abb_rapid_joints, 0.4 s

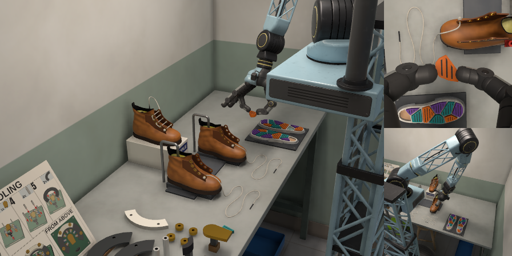R joints 62 53 26 138 -14 7 -31, 388 -125 195, 5 40 -92, 100 2 6, 23, tips 0 -26 158, 30 113 167, 0 20 160, -30 113 166. Torso joints 794. Camera -323 1329 945, 51 -74 -45, -83 -55 -3
MoveAbsJ [62.1,53.1,25.9,138.0,-14.2,6.7,-30.7], vmax, fine, tool0;
g_MoveTo 23.1;
Set_thumb [0.0,-26.1,158.1];
Set_index [30.3,112.5,166.8];
Set_middle [0.0,20.3,160.4];
Set_ring [-30.3,113.1,166.1];
Set_torso [793.6];

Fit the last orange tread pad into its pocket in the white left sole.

MoveAbsJ [70.6,62.4,19.2,130.3,-21.4,8.1,-38.7], vmax, fine, tool0;
g_MoveTo 8.5;
Set_thumb [0.0,-24.1,157.1];
Set_index [30.3,112.1,167.2];
Set_middle [0.0,17.2,159.2];
Set_ring [-30.3,113.0,166.2];
